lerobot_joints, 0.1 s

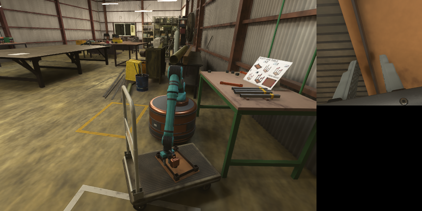R joints 101 57 93 0 29 -41, -96 -820 237, 0 0 -100, 87 50 0, 34. Base. Camera -163 -1858 1214, -1 91 -40, 100 1 1
{"j1.pos": 100.8, "j2.pos": 57.4, "j3.pos": 93.5, "j4.pos": 0.1, "j5.pos": 28.6, "j6.pos": -40.8, "grip.pos": 31, "forward.pos": 0.0, "left.pos": 0.0, "turn_left.pos": 0.0}

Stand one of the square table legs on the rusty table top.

{"j1.pos": 100.9, "j2.pos": 53.8, "j3.pos": 94.7, "j4.pos": 0.1, "j5.pos": 31.1, "j6.pos": -40.9, "grip.pos": 31, "forward.pos": 0.0, "left.pos": 0.0, "turn_left.pos": 0.0}
